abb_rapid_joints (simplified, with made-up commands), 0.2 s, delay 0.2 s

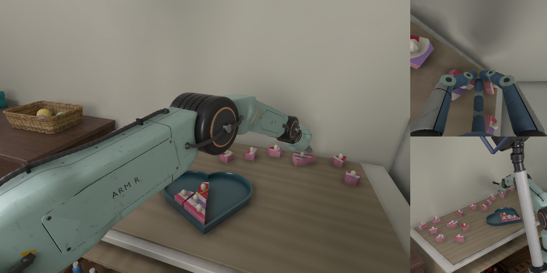R joints 24 62 40 1 8 63, 796 -381 78, 77 -38 -51, -14 -89 44, 6, tips 0 -11 146, 9 5 146, -9 6 147. Torso joints 164. Base. Camera -73 -270 452, 87 28 -40, 32 -95 2
MoveAbsJ [24.2,62.2,40.5,1.0,8.2,63.2], v10, fine, tool0;
g_MoveTo 5.6;
Set_thumb [0.0,-11.1,146.4];
Set_index [9.2,5.0,146.5];
Set_middle [-9.3,5.7,146.5];
Set_torso [163.6];
Set_base [0.0,0.0,0.0];

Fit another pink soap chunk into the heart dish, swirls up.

MoveAbsJ [24.3,63.4,38.9,0.3,7.4,62.8], v40, fine, tool0;
g_MoveTo 5.7;
Set_thumb [0.0,-11.4,146.1];
Set_index [9.4,5.2,146.6];
Set_middle [-9.3,5.4,146.1];
